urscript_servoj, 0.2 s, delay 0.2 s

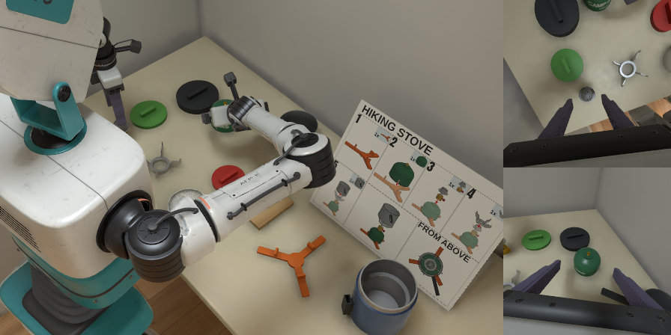R joints 91 19 -115 88 -117 23 -143, 579 70 898, 43 57 -70, 80 -60 0, 128. L joints -47 128 28 119 102 -57 25, 385 303 911, 0 1 -100, -41 -91 -1, 69. Torso joints 385. Base. Camera -223 -653 1976, 49 40 -77, 63 -78 0
servoj([1.5804, 0.3291, -2.0081, 1.5292, -2.0381, 0.4010, -2.4935]) # right
rq_move(0) # right
servoj([-0.8194, 2.2299, 0.4858, 2.0797, 1.7755, -0.9965, 0.4438]) # left
rq_move(117) # left
set_torso([0.385])
set_base([0.000, 0.000, 0.0000])

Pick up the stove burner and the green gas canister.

servoj([1.5620, 0.2968, -2.0141, 1.4769, -2.0203, 0.3828, -2.5126]) # right
servoj([-0.8555, 2.2393, 0.4810, 2.0695, 1.7536, -0.9663, 0.4531]) # left
rq_move(146) # left
